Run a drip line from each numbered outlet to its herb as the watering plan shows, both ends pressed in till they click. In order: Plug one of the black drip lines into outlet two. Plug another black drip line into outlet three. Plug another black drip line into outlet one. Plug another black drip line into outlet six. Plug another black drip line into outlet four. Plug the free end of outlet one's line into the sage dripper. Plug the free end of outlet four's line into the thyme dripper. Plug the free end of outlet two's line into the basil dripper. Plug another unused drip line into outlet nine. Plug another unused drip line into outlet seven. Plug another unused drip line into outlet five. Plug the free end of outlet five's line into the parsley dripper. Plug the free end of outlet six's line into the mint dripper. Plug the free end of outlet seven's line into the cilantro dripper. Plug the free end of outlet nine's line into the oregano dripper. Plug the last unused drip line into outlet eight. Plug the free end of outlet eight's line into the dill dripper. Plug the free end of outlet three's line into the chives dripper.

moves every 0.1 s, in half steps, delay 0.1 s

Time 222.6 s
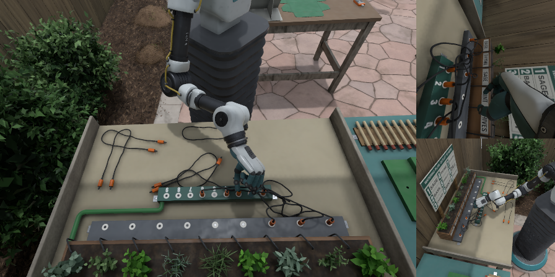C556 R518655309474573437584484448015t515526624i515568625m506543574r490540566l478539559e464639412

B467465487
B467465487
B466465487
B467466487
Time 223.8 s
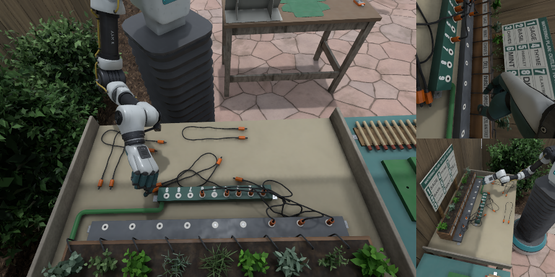C556 R440655311467573440578484439015t515526624i515568625m506543574r490540566l478539559e398639419

B478477491
B479478492
B481480493
B484483494
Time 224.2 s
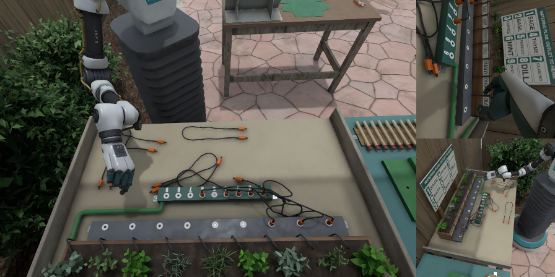C556 R423655313466573441576484437015t515526624i515568625m506543574r490540566l478539559e383639422

B486485494
B488487495
B491490496
B493493497
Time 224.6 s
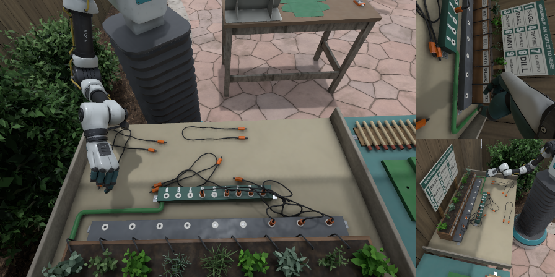C556 R411655315465573441575484436015t515526624i515568625m506543574r490540566l478539559e372639424

B495495498
hold
hold
hold
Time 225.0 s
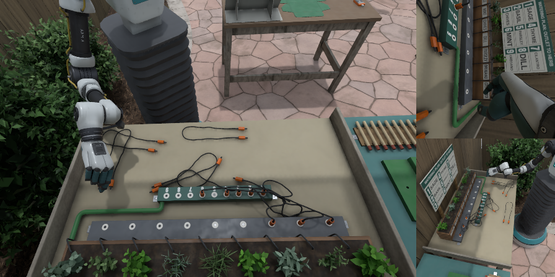C556 R408655315465573441575484435015t515526624i515568625m506543574r490540566l478539559e369639425

hold
hold
hold
R499498504501506496500
